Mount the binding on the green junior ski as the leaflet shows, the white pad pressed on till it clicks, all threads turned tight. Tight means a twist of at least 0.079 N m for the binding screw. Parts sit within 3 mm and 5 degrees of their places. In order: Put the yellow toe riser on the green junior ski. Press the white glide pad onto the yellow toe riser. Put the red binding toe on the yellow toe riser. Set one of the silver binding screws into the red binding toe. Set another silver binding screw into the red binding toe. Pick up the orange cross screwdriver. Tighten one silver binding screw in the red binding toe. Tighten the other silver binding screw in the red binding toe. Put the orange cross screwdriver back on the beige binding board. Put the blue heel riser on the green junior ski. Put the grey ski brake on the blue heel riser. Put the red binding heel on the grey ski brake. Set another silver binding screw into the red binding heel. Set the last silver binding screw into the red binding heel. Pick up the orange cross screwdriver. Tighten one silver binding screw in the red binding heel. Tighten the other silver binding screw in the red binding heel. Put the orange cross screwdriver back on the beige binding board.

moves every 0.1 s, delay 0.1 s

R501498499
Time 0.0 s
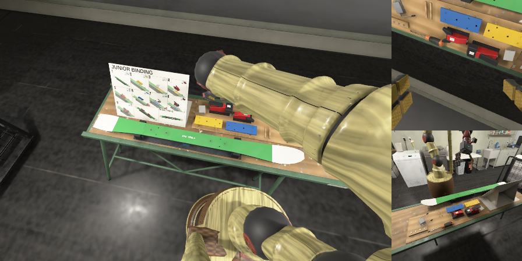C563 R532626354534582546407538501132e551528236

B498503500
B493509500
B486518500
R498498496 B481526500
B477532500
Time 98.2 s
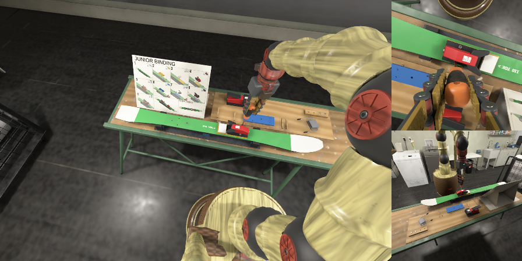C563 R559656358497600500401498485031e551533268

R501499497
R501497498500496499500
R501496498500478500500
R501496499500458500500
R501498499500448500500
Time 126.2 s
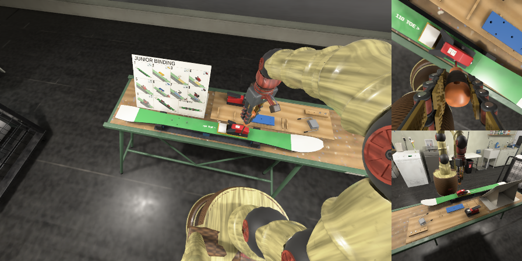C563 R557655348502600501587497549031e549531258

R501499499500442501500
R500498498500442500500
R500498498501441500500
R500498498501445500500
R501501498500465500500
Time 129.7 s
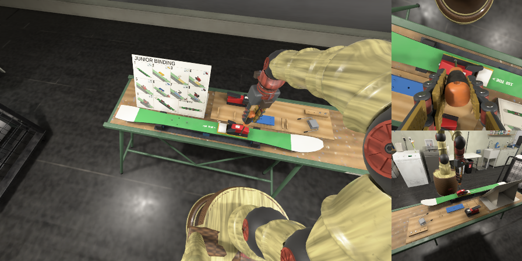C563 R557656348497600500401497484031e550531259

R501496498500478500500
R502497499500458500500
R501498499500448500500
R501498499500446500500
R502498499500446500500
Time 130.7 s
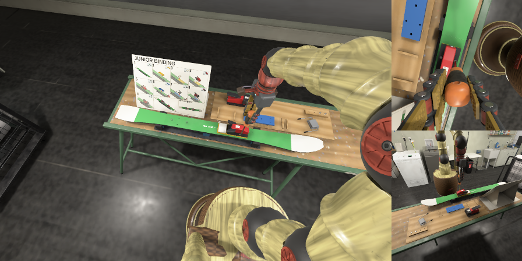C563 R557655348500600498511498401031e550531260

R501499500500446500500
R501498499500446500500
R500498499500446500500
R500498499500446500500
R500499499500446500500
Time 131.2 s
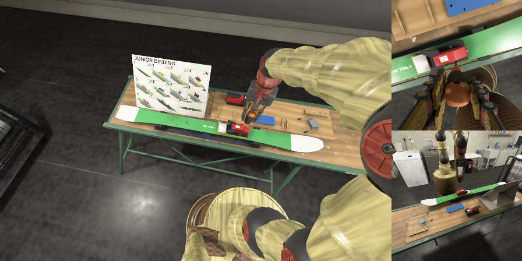C563 R557655348502600499594498465031e549531259

R500499499500450500500
R501501499500469500500
R501502499500492500500
R502502499500520500500
R502501499500541499500
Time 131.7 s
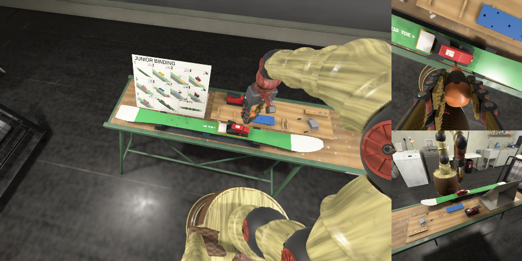C563 R557656348502600500598498517031e549531260

R502501498500551499500
R502501498500553499500
R502501498500553499500
R502501498500553499500
R502501497500553499500
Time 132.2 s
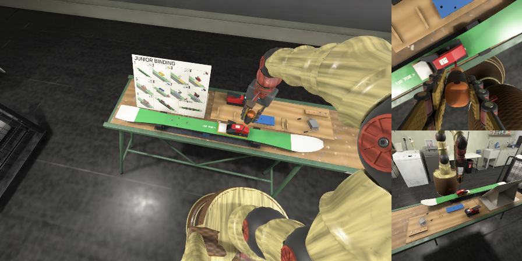C563 R557656349501600498573498432031e550531261

R501501497500553499500
R501501497500553499500
R501501497500553499500
R501501497500553499500
R501501497500550499500
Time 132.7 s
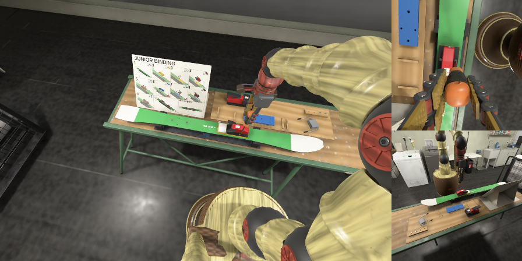C563 R557656348499600498496498400031e550531261

R501501498500533499500
R501501498500514500500
R502501498500505500500
hold
R501500498
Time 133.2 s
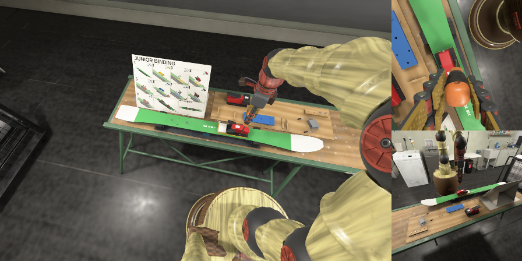C563 R557656348498600499452498412031e550531261

R501497498500500499500
R501492498500496499500
R501486497500490500500
R502479496500484500500
R504476496500477500500
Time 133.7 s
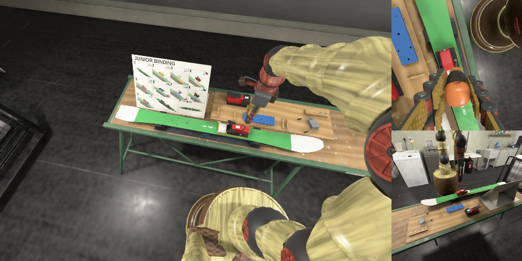C563 R557652347499600499461498408031e550531258

R509473500500472500500
R522474509500468501500
R536477517500466501500
R546483521500464500500
R549488523500463500500
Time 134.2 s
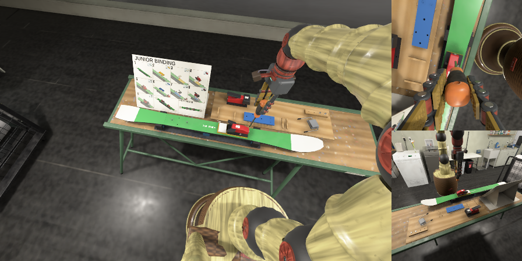C563 R568640352499600498516499401031e551529258

R549492522501462500500
R549494522501462500500
R550496522501462499500
R550499523502462499500
R550502523502462500500
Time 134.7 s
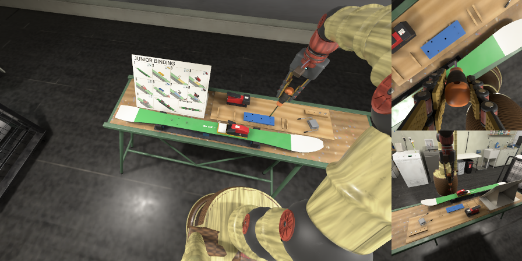C563 R594637365499600498576500435031e559532271

R549503523501462500500
R549505523501462499500
R549507523502462499500
R548509522502462499500
R547510522502462499500
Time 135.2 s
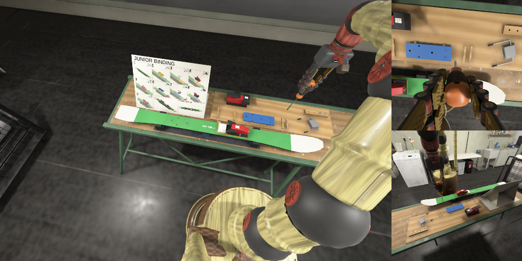C563 R621640377499600499600501500031e572540287

R546513523501462499500
R546516523501462499500
R545518523502463499500
R544520521502463499500
R542523520502462499500
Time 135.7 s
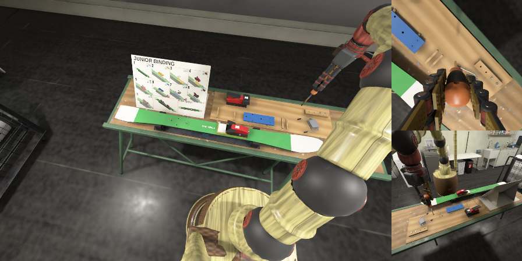C563 R646649389499600500577501564031e588555302

R540526520501462499500
R535528519501464499500
R529529515501469499500
R516528508502481499500
R504525503502492499507
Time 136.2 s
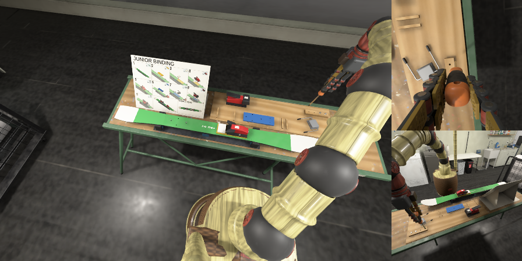C563 R665665398499600499524501597031e602576314

R498518500
R497512499
R498506500
R498503499
R498501499
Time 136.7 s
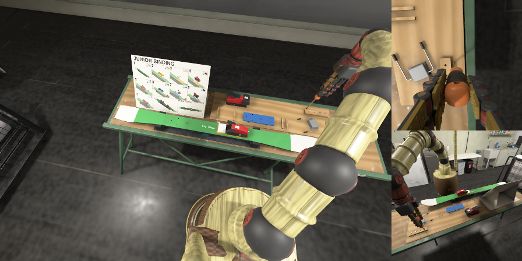C563 R666672399500600501521499598031e604580315

R496501499
R490502501
R481502503
R472504505
R467507506
